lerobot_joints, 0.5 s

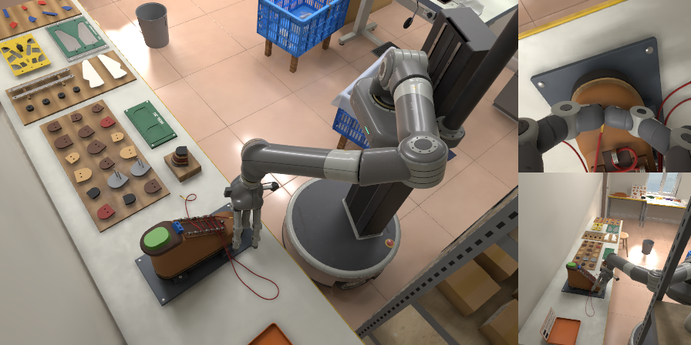R joints -74 80 -74 108 -61 -77 71, 602 226 72, 21 10 -97, -9 99 8, 0, tips 0 -12 158, 30 100 173, 0 8 160, -30 99 174. Torso joints 866. Base. Camera 701 771 1128, -16 -55 -82, -98 21 5
{"j1.pos": -74.2, "j2.pos": 80.0, "j3.pos": -74.3, "j4.pos": 107.6, "j5.pos": -61.0, "j6.pos": -76.6, "j7.pos": 71.3, "grip.pos": 0, "thumb_x.pos": 0.0, "thumb_y.pos": -11.7, "thumb_z.pos": 157.8, "index_x.pos": 30.3, "index_y.pos": 100.4, "index_z.pos": 173.2, "middle_x.pos": 0.0, "middle_y.pos": 8.1, "middle_z.pos": 160.0, "ring_x.pos": -30.3, "ring_y.pos": 99.3, "ring_z.pos": 173.9, "t1.pos": 865.7, "forward.pos": 0.0, "left.pos": 0.0, "turn_left.pos": 0.0}

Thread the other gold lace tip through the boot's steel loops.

{"j1.pos": -74.2, "j2.pos": 80.0, "j3.pos": -74.3, "j4.pos": 107.6, "j5.pos": -61.0, "j6.pos": -76.6, "j7.pos": 71.3, "grip.pos": 4, "thumb_x.pos": 0.0, "thumb_y.pos": -15.8, "thumb_z.pos": 157.9, "index_x.pos": 30.3, "index_y.pos": 118.7, "index_z.pos": 162.0, "middle_x.pos": 0.0, "middle_y.pos": 13.2, "middle_z.pos": 160.2, "ring_x.pos": -30.3, "ring_y.pos": 115.8, "ring_z.pos": 163.6, "t1.pos": 865.7, "forward.pos": 0.0, "left.pos": 0.0, "turn_left.pos": 0.0}
